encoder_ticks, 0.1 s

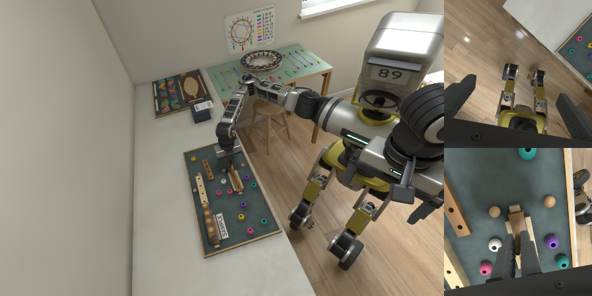R joints 110 90 -117 117 -93 84 -36, 335 -407 93, 0 0 -100, -89 45 0, 9. L joints 157 20 -126 77 -31 103 -137, 382 130 467, 0 0 -100, 0 -100 0, 110. Torso joints 382. Base. Camera 719 132 891, -38 -58 -72, -73 66 -15
3300,3068,718,3375,988,3002,1640,9,3837,2278,614,2922,1696,3220,485,110,382,0,0,2048

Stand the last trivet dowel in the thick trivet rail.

3300,3068,718,3375,988,3002,1640,42,3837,2278,614,2922,1696,3220,485,110,382,0,0,2048
